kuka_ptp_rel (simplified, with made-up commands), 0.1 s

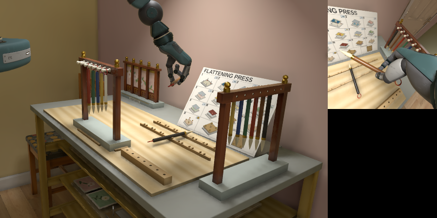R joints -5 38 101 11 31, 651 81 271, -8 31 -95, 92 -34 -19, 2, tips 16 35 124, 16 58 125, 7 45 63. Torso joints 782. Base. Camera 548 -943 462, 6 96 -28, 100 -5 5

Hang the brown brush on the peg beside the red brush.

PTP_REL {A1 -1.09, A2 -3.73, A3 3.08, A4 -1.32, A5 -4.03}
GRIP(0.0)
